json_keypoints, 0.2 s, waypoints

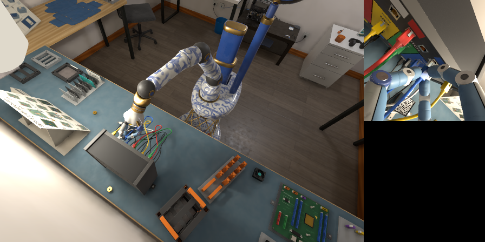R 702 -218 235, 61 -16 -78, 18 -93 33, 13, tips 0 -14 144, 13 7 145, -13 8 145. Base. Camera 919 126 953, -49 -18 -85, -44 89 7
{"arm": {"points": [628.5, -199.1, 328.8, 698.6, -202.6, 230.1, 704.5, -233.1, 240.8], "thumb": [0.0, -13.8, 144.3], "index": [12.9, 7.0, 144.9], "middle": [-12.6, 7.6, 144.9]}, "base": [0.0, 0.0, 0.000]}

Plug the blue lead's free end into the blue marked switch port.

{"arm": {"points": [630.4, -200.1, 329.6, 701.5, -209.6, 232.9, 705.1, -228.2, 239.4], "thumb": [0.0, -8.7, 142.0], "index": [6.8, 3.9, 141.9], "middle": [-5.5, 2.0, 140.8]}, "base": [0.0, 0.2, 0.000]}
